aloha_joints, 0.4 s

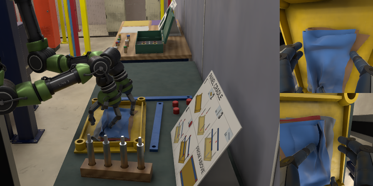R joints -26 2 102 -8 -85 -159, 432 -52 61, -33 -2 -95, -94 -6 33, 51, tips 0 -34 145, 12 35 146, -12 34 146. L joints -18 2 100 -7 -76 -165, 475 96 47, -23 2 -97, 97 -5 -23, 111, tips 0 65 145, 12 -63 147, -12 -64 147. Torso joints 717. Base. Camera 671 -1145 668, -7 91 -40, 100 6 -4
[-0.321, 0.040, 1.744, -0.125, -1.332, -2.877, 0.88, 0.000, 0.065, 0.145, 0.012, -0.063, 0.147, -0.012, -0.064, 0.147, -0.445, 0.042, 1.785, -0.135, -1.484, -2.773, 0.41, 0.000, -0.034, 0.145, 0.012, 0.035, 0.146, -0.012, 0.034, 0.146, 0.717, 0.000, 0.000, 0.000]

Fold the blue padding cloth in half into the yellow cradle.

[-0.321, 0.040, 1.744, -0.125, -1.333, -2.877, 0.88, 0.000, 0.065, 0.145, 0.012, -0.064, 0.147, -0.012, -0.064, 0.147, -0.460, -0.039, 1.866, -0.210, -1.344, -2.732, 0.22, 0.000, -0.023, 0.143, 0.012, 0.024, 0.145, -0.012, 0.024, 0.145, 0.717, 0.000, 0.000, 0.000]
